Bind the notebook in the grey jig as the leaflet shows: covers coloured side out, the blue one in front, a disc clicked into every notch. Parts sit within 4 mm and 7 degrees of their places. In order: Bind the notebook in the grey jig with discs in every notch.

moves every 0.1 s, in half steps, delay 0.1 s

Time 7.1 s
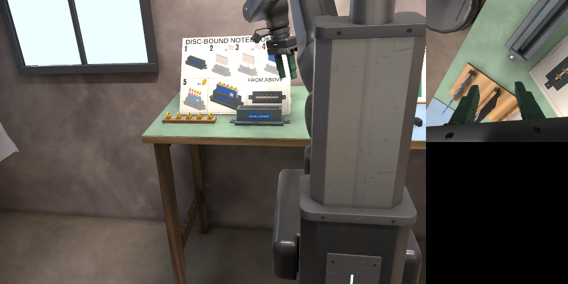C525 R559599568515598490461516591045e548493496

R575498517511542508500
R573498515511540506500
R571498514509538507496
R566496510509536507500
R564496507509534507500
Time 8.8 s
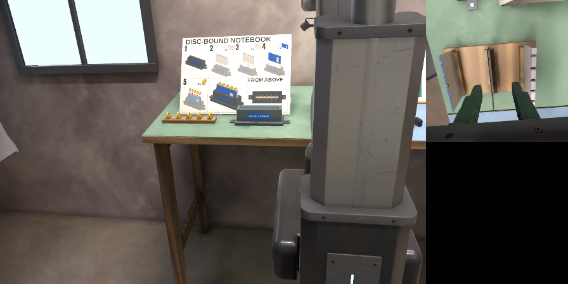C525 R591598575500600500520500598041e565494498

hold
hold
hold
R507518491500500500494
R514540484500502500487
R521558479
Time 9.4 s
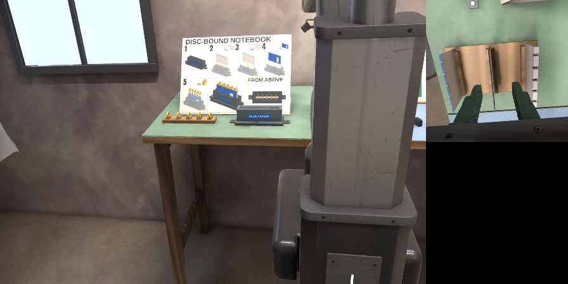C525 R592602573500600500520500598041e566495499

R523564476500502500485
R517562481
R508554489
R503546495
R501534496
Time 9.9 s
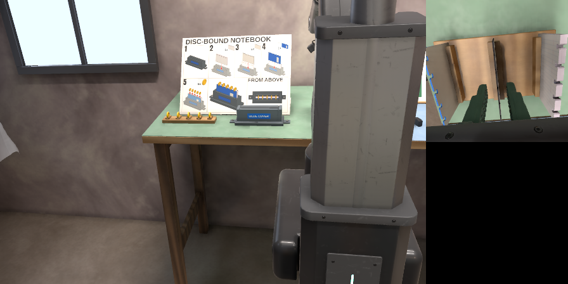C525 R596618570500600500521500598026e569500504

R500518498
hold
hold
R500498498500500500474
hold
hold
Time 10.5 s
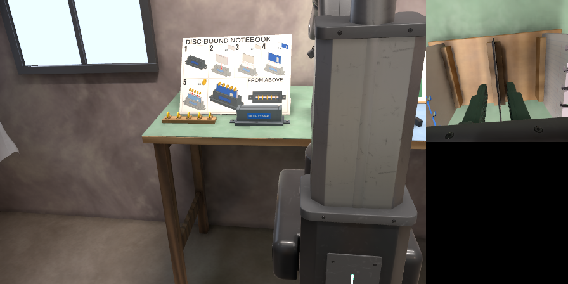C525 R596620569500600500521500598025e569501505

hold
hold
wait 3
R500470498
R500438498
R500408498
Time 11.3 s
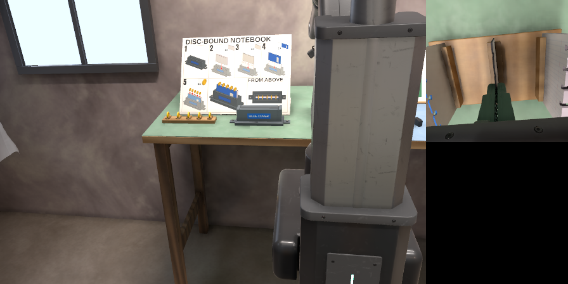C525 R596616570500600500521500598001e569498502

R498400498500496500500
R486406500500476500500
R470424501500452500500
R456456503500428500500
R448482504500414500500
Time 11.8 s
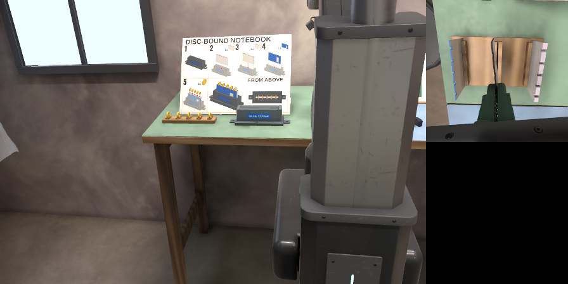C525 R592594570500600500497500600001e565490493

R446496502498408500500
R446496502500408502500
R446498502500408502500
R446500502500406500500
R444502502500406500500
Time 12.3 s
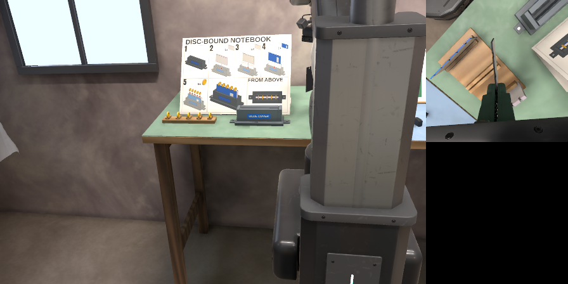C525 R577593571500600500423500563001e558489492

R444504502500408500500
R446506502500408500500
R446508504500406500500
R446508504500406502500
R446510502500408502500
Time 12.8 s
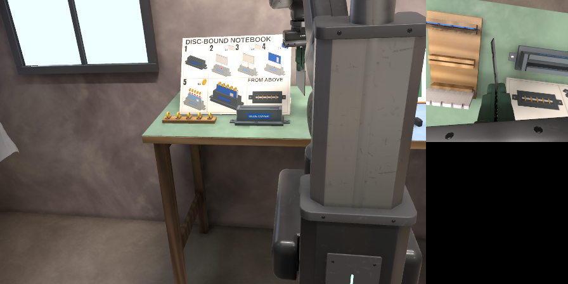C525 R563595572500600500402500481001e552490493

R446512502500408500500
R446514502500408500500
R448514504500408500500
R450512504502414502500
R460510500502430502500
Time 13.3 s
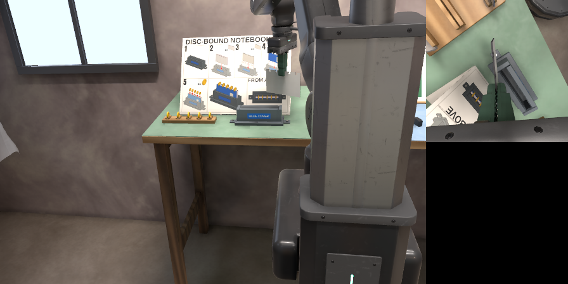C525 R548598574500600500449500414001e545492494

R471506498500450500500
R486502500500472500500
hold
hold
hold
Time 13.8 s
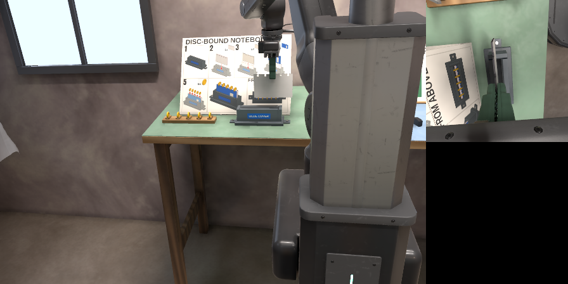C525 R543600574500600500479500402001e543492495

hold
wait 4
R482508501
R462518506
R451522509500498500500
R451522509
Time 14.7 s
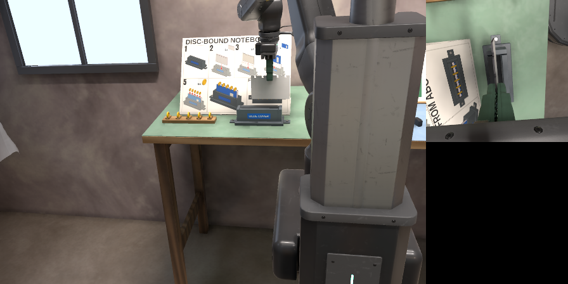C525 R537602575500600500479500402001e540495497

R466528505
R482532501
R496536499
R500538500
R502538500498500500500
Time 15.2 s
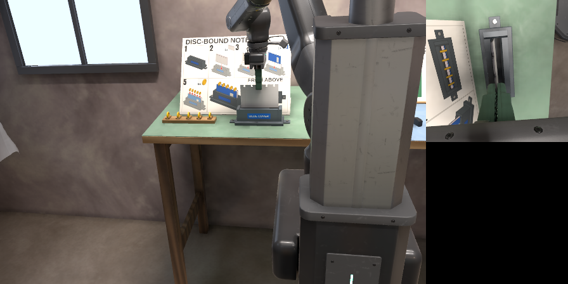C525 R531611577500600500479500402001e536499501

R502536500496500501500
R502530502496500501500
R502524502496500501500
hold
R502502500
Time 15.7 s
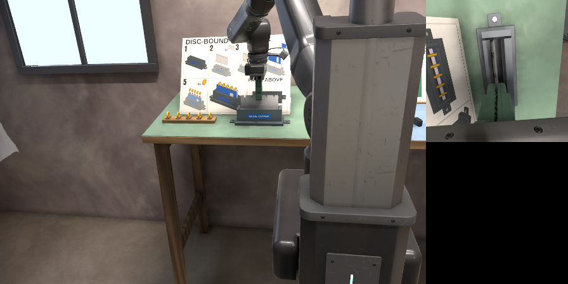C525 R531620577499600496479496402001e535504506

hold
hold
R502498498500500500523
hold
hold
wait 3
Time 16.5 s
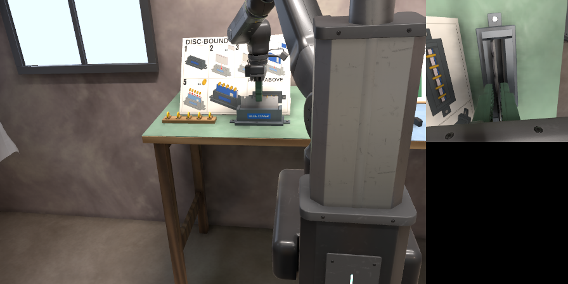C525 R531620577499600496479496402024e535504506

hold
hold
R502470498500500500503
R508444499500500500506
R532436497
R560448497
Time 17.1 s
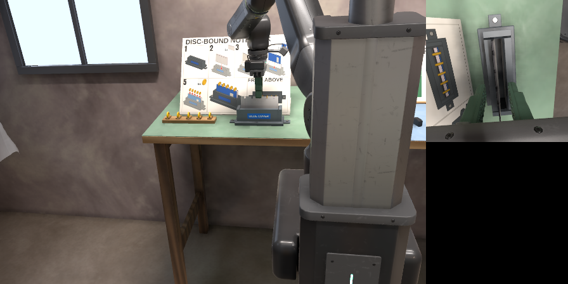C525 R532612578499600496479496402030e538500503

R585468497
R599486497
R605494498
R607494500
R606494506
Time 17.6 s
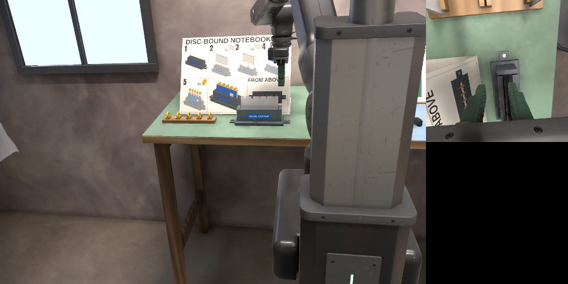C525 R556607578499600496479496402030e550498502

R603496513502500500503
R601498525
R598500534504500497505
R593502542
R584502546504500499500
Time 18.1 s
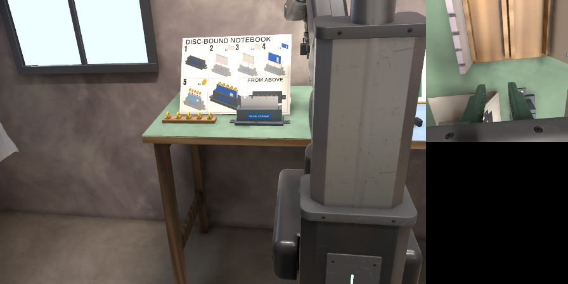C525 R583606584500600498479498402035e563503508

R567502538504500499500
R549500527
R524498513
hold
hold
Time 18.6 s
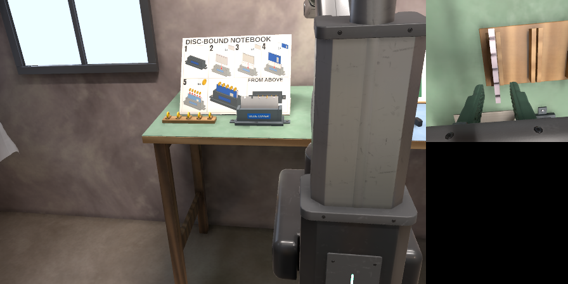C525 R597607592500600499479499402035e569509513

hold
R500500500
R508512499502500500492
R519534495
R523548492500500500491
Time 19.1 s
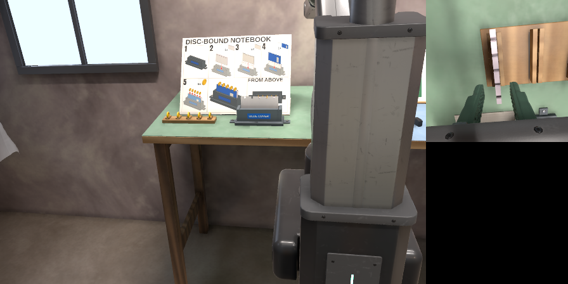C525 R598609592500600500479500402035e570510514

R516548496
R506534497
R502516498
hold
R500498498
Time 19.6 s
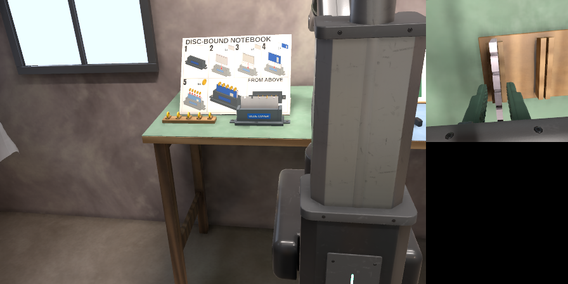C525 R601618592500600500479500402026e571514516

R500498498500500500474
hold
hold
hold
hold
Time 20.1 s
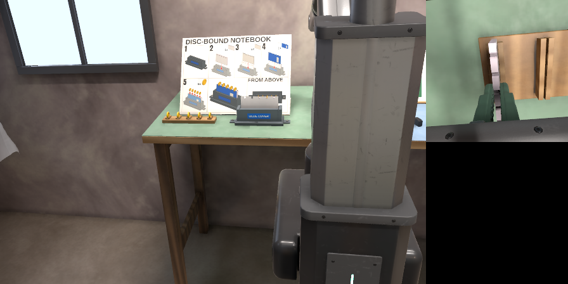C525 R601618592500600500479500402008e571514516

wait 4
R498498498
hold
R498498498
hold
hold
R500468498
R495438497
R471424484
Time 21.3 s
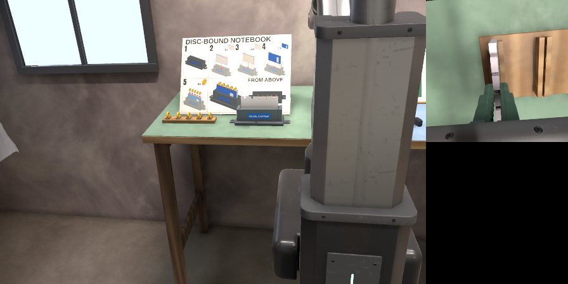C525 R600612592500600500479500402008e571511514

R441432471
R417444460
R406458456
R401468458
R399472463
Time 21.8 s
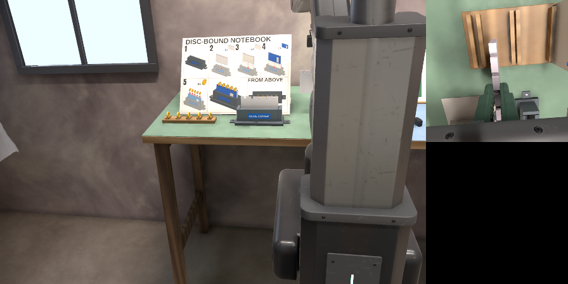C525 R579598582500600500479500402008e560497502

R396478467
R393480474
R390486482
R389490489
R390492492
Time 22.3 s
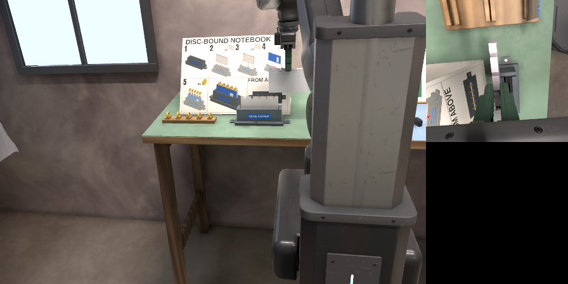C525 R550594576500600500479500402008e547492494

R396492496
R417494496
R441496497
R469498497
R491498497
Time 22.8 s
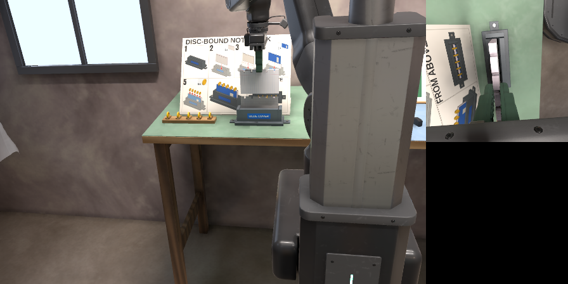C525 R530593576500600500479500402008e538492493

hold
hold
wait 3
R504498497
hold
hold
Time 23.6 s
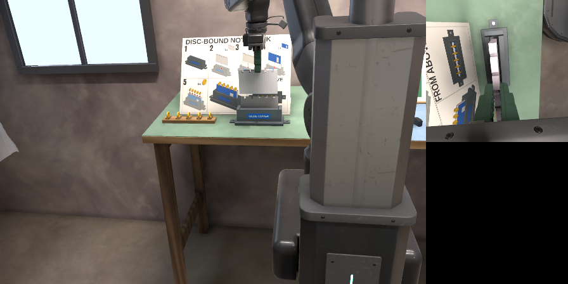C525 R531593576500600500479500402008e538492493

hold
R502522498
R502548498
R502558498
R502550498
R501542496
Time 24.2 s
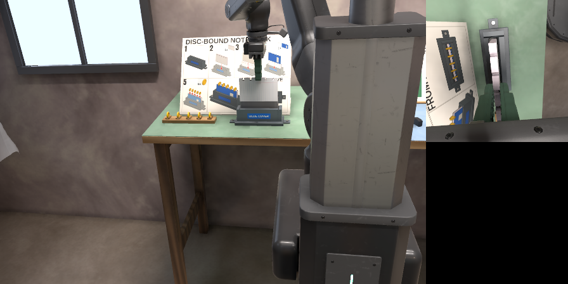C525 R531603576500600500479500402008e537496498

R502536498
R502534498
R502534500
R502528500
R500522500
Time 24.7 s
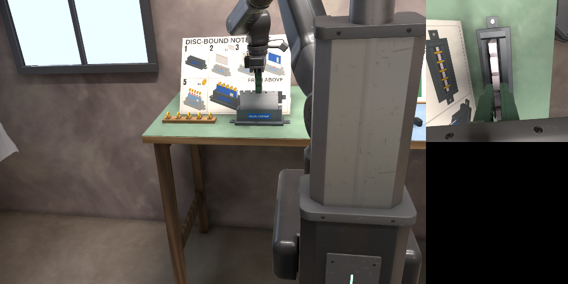C525 R531613576500600500479500402008e536500502

R500512500
hold
hold
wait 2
R502498498502500500516
hold
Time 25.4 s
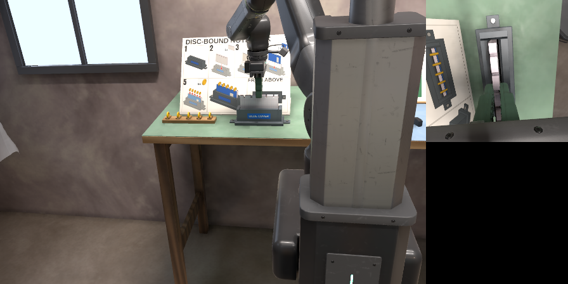C525 R531616576500600500479500402008e536500503

hold
hold
hold
hold
hold
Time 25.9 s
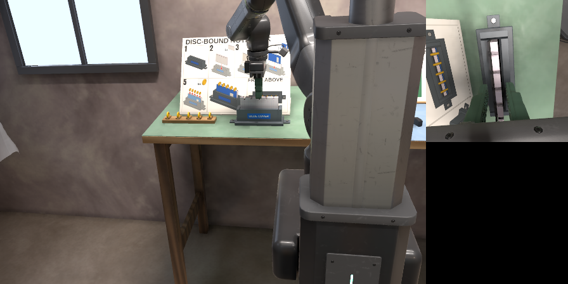C525 R531616576500600500479500402024e536500502

hold
hold
R504472497500500500505
R511448492500500500507
R543452477
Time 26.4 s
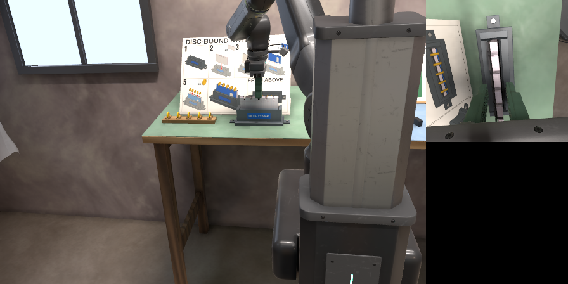C525 R531612576501600500479500402024e537498500

R577476460500500500508
R594490453
R596496451
R595496449
R597496449
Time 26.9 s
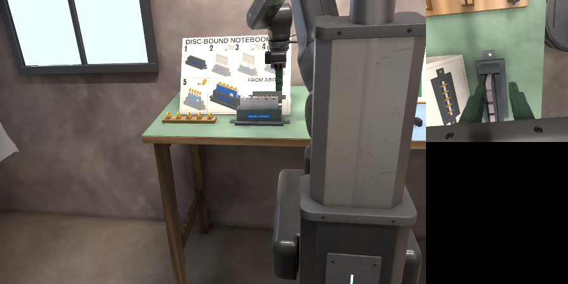C525 R552607565500600500479500402032e548490492

R597498449
R596498451500500500503
R592496452
R586496455500502500504
R571498463
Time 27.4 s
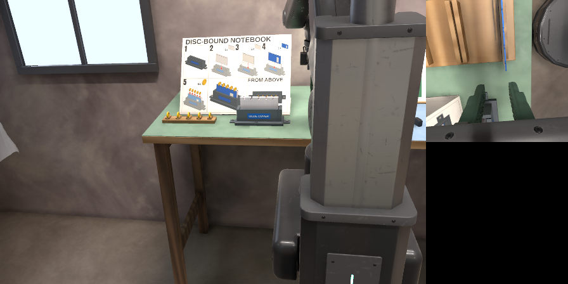C525 R578607553500600501479500402036e560485486

R550498472500500498500
R526500484
hold
R500498498
hold
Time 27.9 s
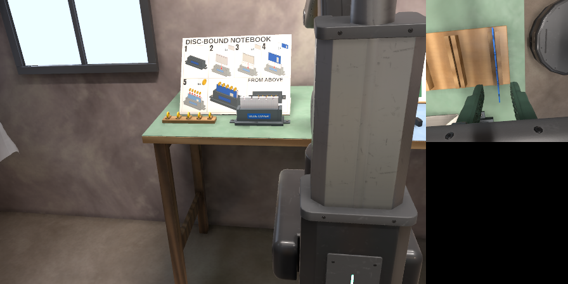C525 R587607548500600500479500402036e563485484

hold
hold
hold
R498500498
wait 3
R516520496500500500491
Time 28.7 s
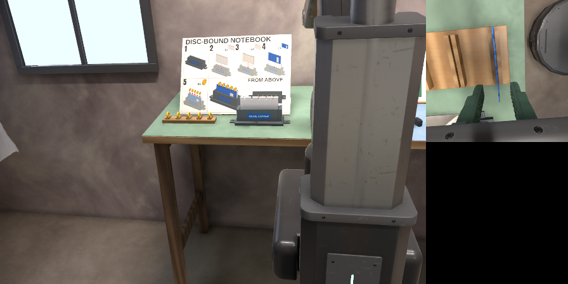C525 R586607548500600500479500402036e563485485

R529542494500500500490
R527550494
R514544496
R504526497500500500500
hold
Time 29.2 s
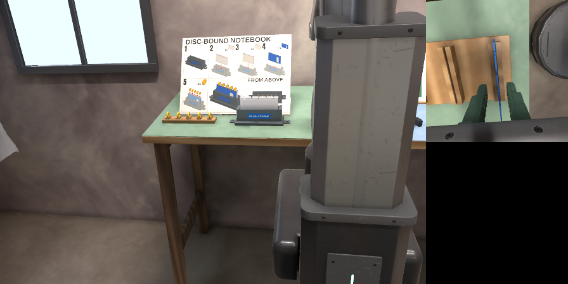C525 R591618548500600500479500402026e566489491

hold
R499498496500500500474
hold
hold
hold
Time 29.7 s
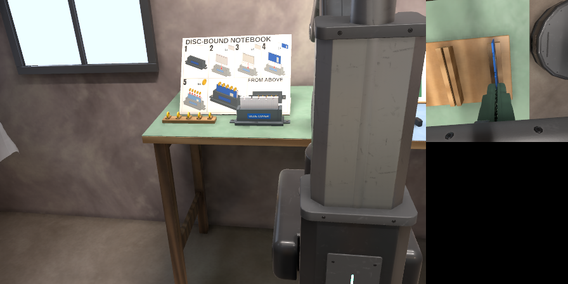C525 R591618547500600500479500402001e566489491

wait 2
R500472500
R494446501
R475434508
R450442520
R428460533
R413480538
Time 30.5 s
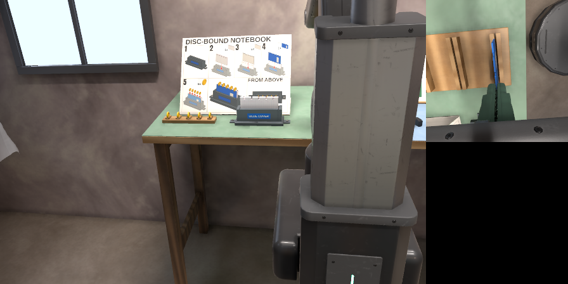C525 R584605550500600500479500402001e561485485

R405490539
R405492539
R406492536
R406492536
R404494535
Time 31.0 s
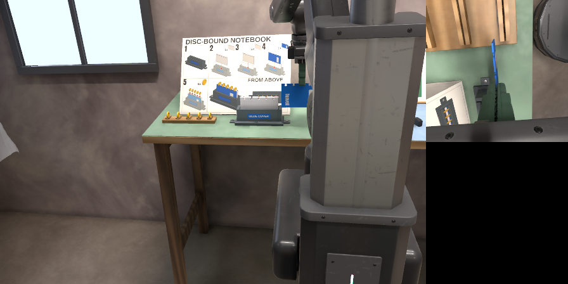C525 R559602561500600500479500402001e549487489

R404496535
R408496534
R416496531
R431496525
R450498518
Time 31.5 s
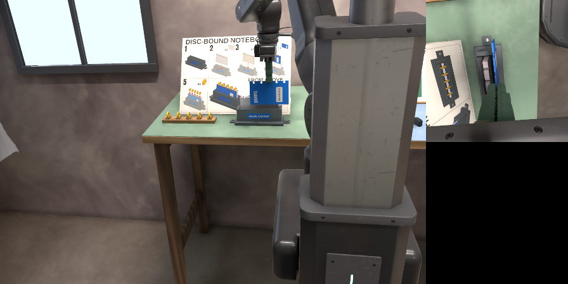C525 R535601570501600500479500402001e539492493

R475498508
hold
hold
hold
hold
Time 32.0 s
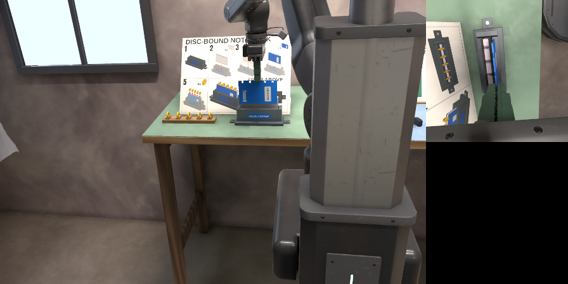C525 R530601572500600500479500402001e537493494

hold
R504498497
hold
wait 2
R503508504
R505518509
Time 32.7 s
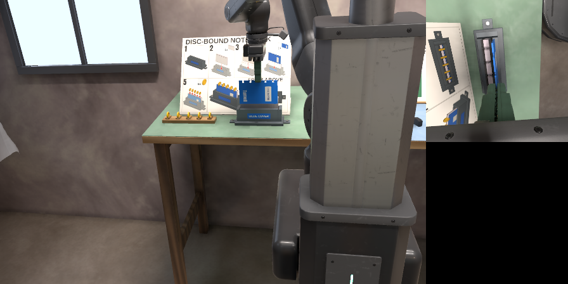C525 R530601572500600500479500402001e537493495

R505524509
R503520504
R500518498
R500520498
R502526498
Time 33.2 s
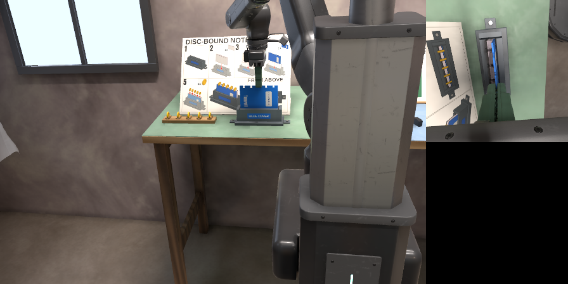C525 R530607574500600500479500402001e537496498

R502530498
R502532498
R502528498
R502516498
hold
